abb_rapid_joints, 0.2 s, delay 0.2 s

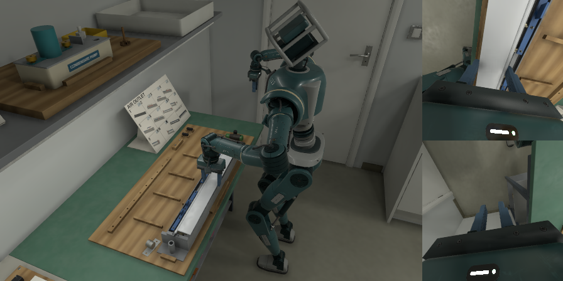R joints 73 93 -77 127 -92 86 -146, 313 -393 969, 0 -1 -100, 1 100 -1, 26. L joints 82 102 -98 127 81 -76 -63, 275 426 916, 0 0 -100, 100 1 0, 57. Torso joints 420. Base. Camera -115 1328 1828, 32 -75 -58, -93 -37 -3
T_ROB_R: MoveAbsJ [72.5,93.3,-76.8,126.5,-92.0,86.3,-146.1], vmax, fine, tool0;
T_ROB_R: g_MoveTo 25.7;
T_ROB_L: MoveAbsJ [82.3,101.9,-98.4,127.3,81.3,-76.4,-63.2], vmax, fine, tool0;
T_ROB_L: g_MoveTo 57.1;
Set_torso [419.7];
Set_base [0.0,0.0,0.0];

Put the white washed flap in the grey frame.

T_ROB_L: MoveAbsJ [81.9,101.7,-98.6,127.1,81.1,-75.9,-63.8], vmax, fine, tool0;
T_ROB_L: g_MoveTo 47.4;
Set_base [0.0,0.1,0.0];
